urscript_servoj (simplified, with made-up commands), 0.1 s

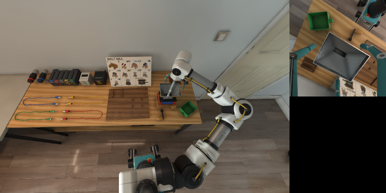R joints 121 54 -92 105 108 -103 -31, 575 -282 255, -1 0 -100, 10 99 0, 158, tips 0 -85 200, 74 43 200, -73 43 200. Torso joints 253. Base. Camera 152 -17 978, 47 -6 -88, -13 -99 0
servoj([2.1056, 0.9414, -1.5982, 1.8386, 1.8890, -1.8020, -0.5379])
rq_move(25)
set_thumb([0.000, -0.085, 0.200])
set_index([0.074, 0.043, 0.200])
set_middle([-0.073, 0.043, 0.200])
set_torso([0.253])
set_base([0.000, 0.000, 0.0000])

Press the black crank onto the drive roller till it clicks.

servoj([2.1580, 0.9144, -1.5904, 1.7901, 1.9312, -1.8480, -0.5454])
set_base([0.000, 0.000, -0.0003])
